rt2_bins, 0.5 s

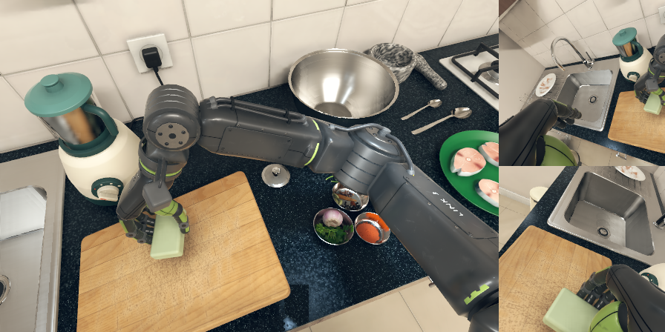R 512 -230 116, -29 5 -96, 80 56 -21, 47, tips 16 14 124, 21 77 125, 4 76 125, -13 75 121, -28 73 109. L 357 -58 427, 0 0 -100, -100 0 0, 96, tips 15 12 123, 21 -106 124, 4 -106 125, -13 -107 122, -28 -104 102. Camera 289 -130 573, 28 -51 -82, -89 -45 -3

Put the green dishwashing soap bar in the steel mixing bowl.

0 101 41 147 125 114 108 169 128 128 128 128 128 128 128 128 128 128 128 128 128 128 128 127 127 128 128 128 128 0 128 128 128 128 128 128 128 128 128 128 128 128 128 128 128
